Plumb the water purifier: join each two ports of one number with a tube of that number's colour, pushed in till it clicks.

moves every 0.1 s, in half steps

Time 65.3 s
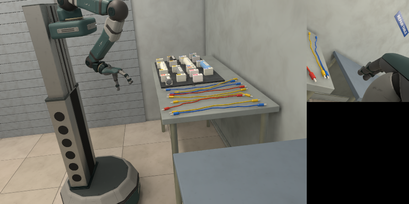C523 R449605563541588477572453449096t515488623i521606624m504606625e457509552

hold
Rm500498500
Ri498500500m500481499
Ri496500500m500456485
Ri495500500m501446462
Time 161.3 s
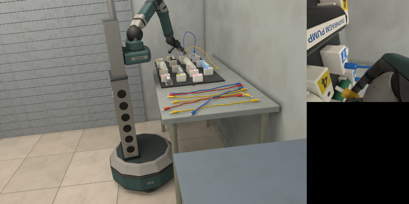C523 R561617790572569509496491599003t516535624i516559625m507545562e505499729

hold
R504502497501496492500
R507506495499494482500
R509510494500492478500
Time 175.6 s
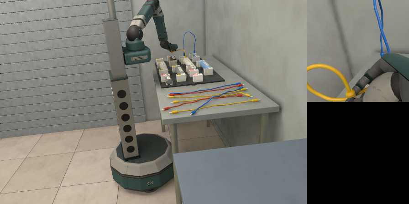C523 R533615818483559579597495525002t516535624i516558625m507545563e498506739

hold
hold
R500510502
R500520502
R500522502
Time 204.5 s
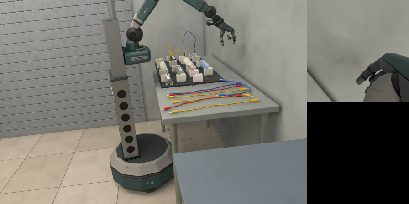C523 R618579657502598481599500512040t515509624i515585625m506543574e512483670

R501500504500500502500
hold
hold
R475500486494492515500t500506500i500494500
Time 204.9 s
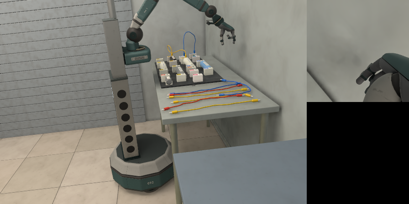C523 R618579657501598481599501512040t515509624i515585625m506543574e513483670

R447500470489482530500t500512500i500488500
R427500459487474543500t500511500i500488500
R417502453488470549500t500510500i500488500
R413502449492466550500t500508500i500495500
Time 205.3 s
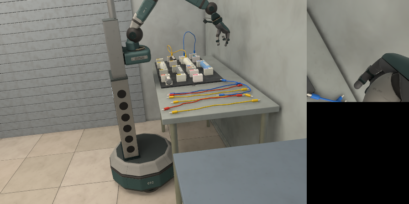C523 R604579650480594471592528526022t515521625i515571626m506543574e511482668

R409502448496466551500t500502500i500496500
R406502446500466553500t500504500
R404504445506466552500t500505499i500493499m500500499
R404504445512466551500t500502500i500499500m500500501
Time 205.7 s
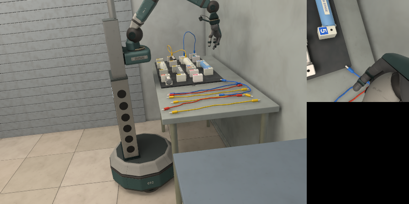C523 R585579639457582463569556546014t515526624i516566625m506543574e511483663

R402504443518466550500m500500501
R400504443524468547500
R400506443530470546500
R400516445535472543500
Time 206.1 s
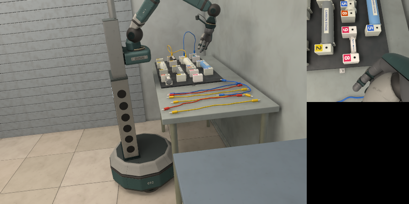C523 R564579627441571462535565568014t515526625i516567626m506543575e513486656

R402528445541476540500
R406544446542480536500
R413560451543486529500
R426574457540490524500
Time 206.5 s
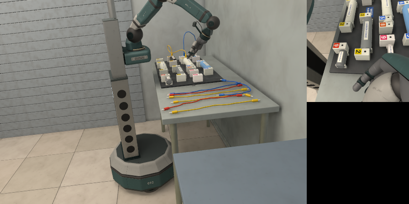C523 R544587616429565473510547588014t515526625i516567626m506543575e516495643

R438582465535494519500
R449588472530496511500
R458590476526498508500
R464592479521498507500
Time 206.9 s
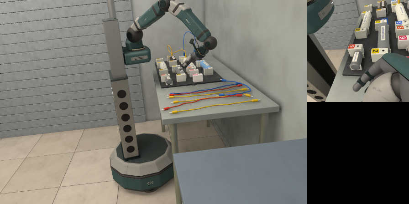C523 R532605610424563486503526596014t515526625i516567626m506543575e520509631

R469590481519500505500
R469590483519500503500
R469588483519500503500
R471584482519500503500
